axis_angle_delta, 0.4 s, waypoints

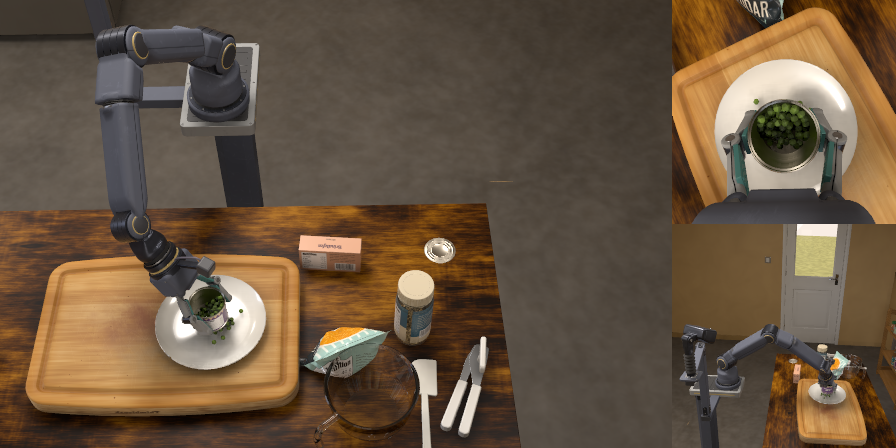R 641 29 85, 22 51 -83, 92 -39 0, 62. Camera 1501 261 1430, -62 -1 -79, 1 100 -2

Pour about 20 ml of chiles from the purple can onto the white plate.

position: 0.0 1.2 -0.5; rotation: 0.34 0.00 -0.94 0.3; gripper: 5.6
